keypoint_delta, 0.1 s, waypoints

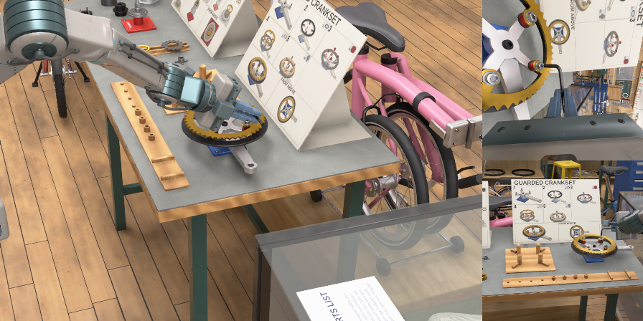R 38 861 1515, 81 50 32, 47 -87 18, 5. Base. Camera 985, 1 54 84, 100 -1 0

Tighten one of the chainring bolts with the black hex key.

R499508500503495501498504499 B500500500
